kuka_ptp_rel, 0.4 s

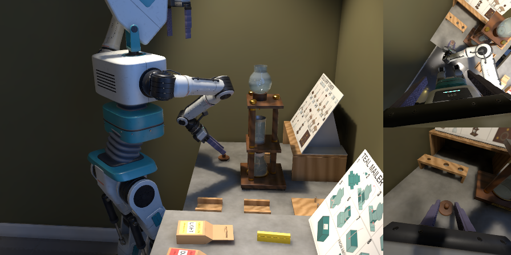R joints 81 0 -129 95 43 -88 -36, 476 -84 775, 61 -35 -71, -50 -87 1, 44. L joints 156 5 -103 66 -26 111 -115, 303 4 1350, 0 0 -100, 0 -100 0, 128. Torso joints 380. Base. Camera -721 -1444 1555, 56 75 -34, 79 -61 -3

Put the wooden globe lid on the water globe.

R: PTP_REL {A1 -2.80, A2 1.63, A3 1.06, A4 -2.74, A5 -3.03, A6 0.94, A7 -2.42}
L: PTP_REL {A1 0.00, A2 0.01, A3 0.00, A4 -0.05, A5 0.00, A6 0.04, A7 -0.03}
